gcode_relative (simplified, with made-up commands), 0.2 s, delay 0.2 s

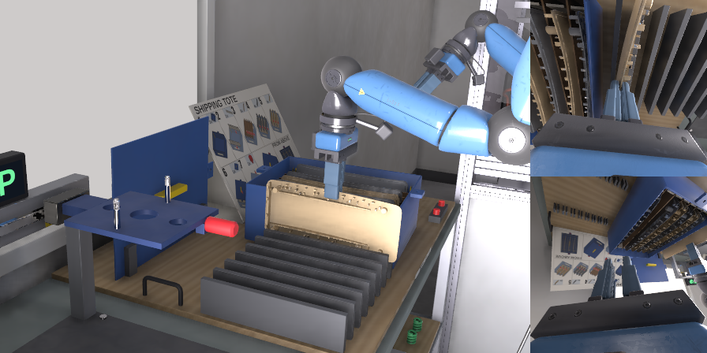R 538 -121 307, 40 52 -75, -79 61 0, 16. L 473 288 172, 1 0 -100, -22 98 0, 3. Base. Camera -178 1218 549, 64 -71 -30, -74 -67 3

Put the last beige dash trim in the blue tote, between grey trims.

T2 G91 G1 X10.2 Y-14.1 Z41.7 A3.8 B-6.5 C-11.9 S0.4
